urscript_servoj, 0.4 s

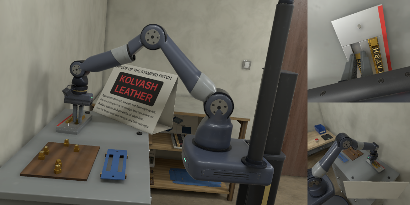R joints 10 55 58 0 66 -95, 646 -96 989, 1 0 -100, 100 -9 1, 11. Torso joints 587. Base. Camera 377 1059 1379, -5 -97 -23, -99 2 11
servoj([0.1692, 0.9586, 1.0115, 0.0083, 1.1515, -1.6548])
rq_move(230)
set_torso([0.587])
set_base([0.000, 0.000, 0.0000])

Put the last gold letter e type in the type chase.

servoj([0.1703, 0.9597, 1.0120, 0.0077, 1.1512, -1.6558])
rq_move(195)
set_base([0.000, 0.000, -0.0002])
